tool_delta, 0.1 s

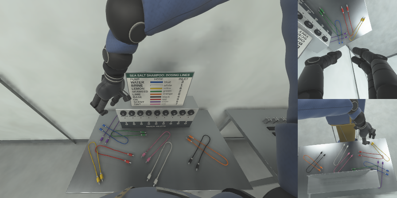R -190 339 314, -40 91 12, -56 -13 -82, 29, tips 0 -28 176, 15 24 178, -15 24 178. Base. Camera 1746, 0 68 73, 100 0 0

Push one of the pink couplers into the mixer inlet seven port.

R530476535494497491491t500508498i500495499m500495499
